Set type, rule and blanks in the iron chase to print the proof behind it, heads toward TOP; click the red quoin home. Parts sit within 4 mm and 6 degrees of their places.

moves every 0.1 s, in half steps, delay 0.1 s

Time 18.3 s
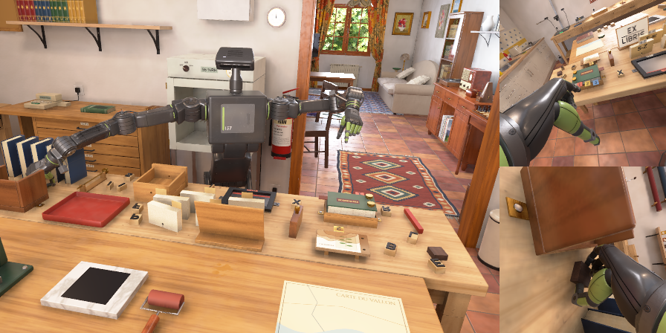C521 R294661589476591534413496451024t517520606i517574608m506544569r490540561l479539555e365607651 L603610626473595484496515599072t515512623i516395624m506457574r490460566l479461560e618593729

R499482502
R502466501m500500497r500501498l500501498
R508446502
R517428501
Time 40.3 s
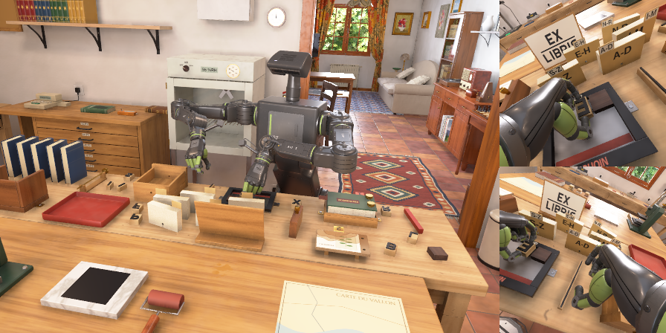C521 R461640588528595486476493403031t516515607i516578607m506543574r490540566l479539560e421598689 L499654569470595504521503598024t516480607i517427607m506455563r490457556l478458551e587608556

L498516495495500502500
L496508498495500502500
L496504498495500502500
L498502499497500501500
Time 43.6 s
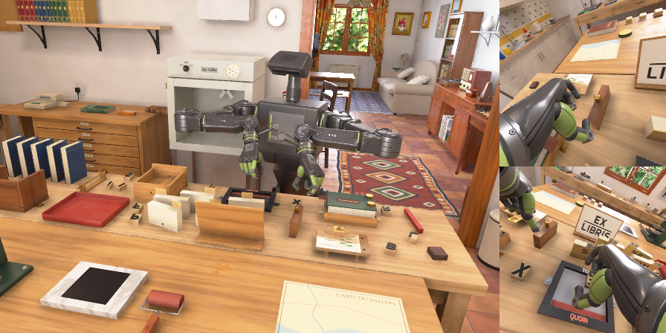C521 R517638572526595482471490405031t516515607i516578607m506543574r490540566l479539560e436597633 L551635534478595477453510587030t516485607i516422608m506457574r490460566l478461560e624594558

R606536495507500499500 L610496446501454498500e555498524
R593534496505500498500 L609498448501454498500e551504524
R573528495505500498500 L608498450500456500500e550506526
R552518498 L611496453500456500500e549506528
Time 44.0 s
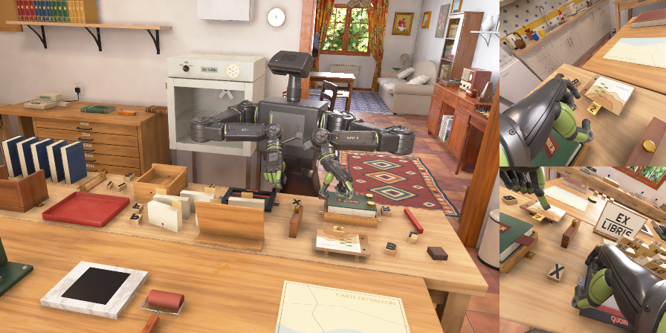C521 R539646571527595486471494404031t516515607i516578607m506543574r490540566l479539560e455601614 L576635521488595471425510566030t516485607i516422608m506457574r490460566l478461560e637592564

R534512499503498499500 L610498455502458501500e543506527
R515506501 L612500456502458501500e534502525
L613502454502460501500
L612510456502462501500
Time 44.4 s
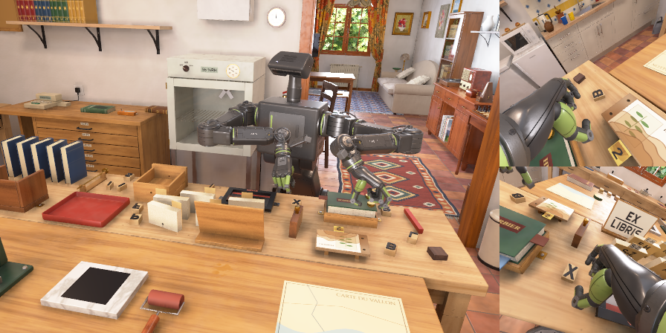C521 R545649570527596488472496404031t516515607i516578607m506543574r490540566l479539560e462604610 L602635510497595470408509538030t516485607i516422608m506457574r490460566l478461560e647593570

L611522458501466503500
L608534459501468503500
L601538460499472502500e511504510
L588536464499478502500e508504506
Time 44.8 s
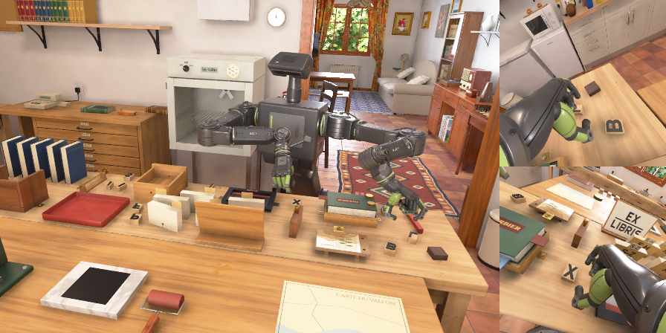C521 R545648570527596488472496404031t516515607i516578607m506543574r490540566l479539560e462604610 L627641500502596472401506514030t516485607i516422608m506457574r490460566l478461560e652596574

L571528472499484502500
L552522480499490502500
L533512487499494502500
L516504494
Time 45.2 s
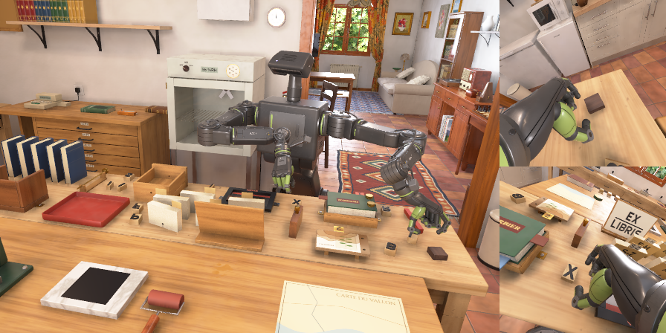C521 R545648570527596488472496404031t516515607i516578607m506543574r490540566l479539560e462604610 L642648494503596473400504503030t516485607i516422608m506457574r490460566l478461560e653597575

hold
R499498502
hold
hold
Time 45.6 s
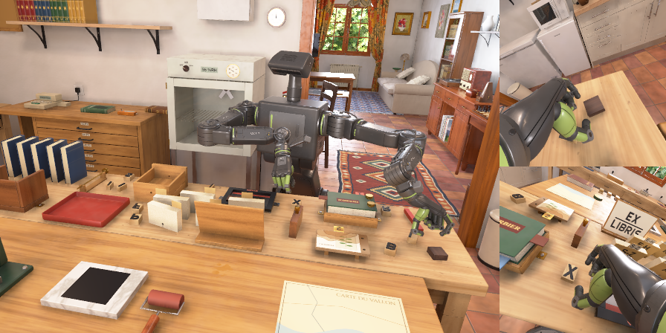C521 R545648570527596488472496404031t516515607i516578607m506543574r490540566l479539560e462604610 L643648493503596473400504502030t516485607i516422608m506457574r490460566l478461560e653597575

hold
L496496503
L496496505
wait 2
R504504497 L499496502
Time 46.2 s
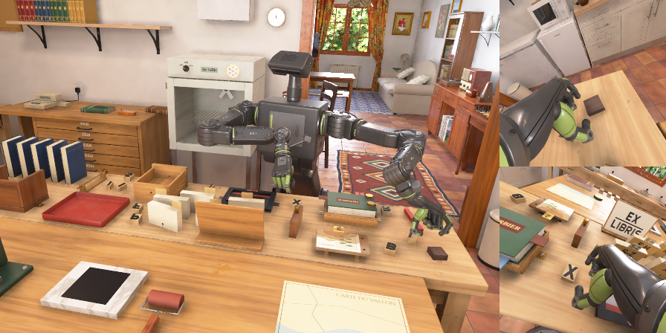C521 R545648570527596488472496404031t516515607i516578607m506543574r490540566l479539560e462604610 L643648493503596472400504502030t516485607i516422608m506457574r490460566l478461560e653597574

R509514491
R514522485
R518528482
R514534485498498499500
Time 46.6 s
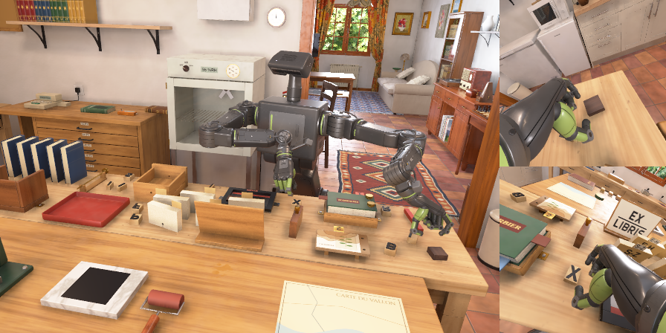C521 R547651568527596488472496404031t516515607i516578607m506543574r490540566l479539560e464606609 L643648493503596473400504502030t516485607i516422608m506457574r490460566l478461560e653597574

R512534488
R504528495
R500518500
R499508502
